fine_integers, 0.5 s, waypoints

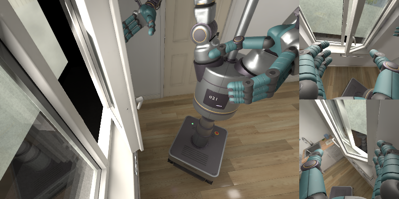R 271 -545 1497, 94 13 -32, 4 -96 -27, 202, tips 0 -119 232, 37 116 235, 0 116 235, -37 116 235. L 518 -6 1538, 43 -78 -45, -82 -55 17, 155, tips 0 98 233, 37 -86 235, 0 -86 235, -37 -86 235. Camera 981 -13 1810, -60 -39 -70, -50 86 -5
27142,-54460,149717,-23665,1823,-16569,20170,0,-11901,23209,3685,11633,23473,0,11633,23473,-3685,11633,23473,51817,-562,153825,20382,-9493,11254,15515,0,9760,23269,3685,-8585,23477,0,-8585,23477,-3685,-8585,23477

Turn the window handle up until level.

27196,-54448,149718,-23650,1794,-16573,20170,0,-11900,23209,3685,11633,23474,0,11633,23474,-3685,11633,23474,54723,-7325,150160,22423,-9602,9578,11629,0,7879,23204,3685,-6343,23472,0,-6343,23472,-3685,-6343,23472
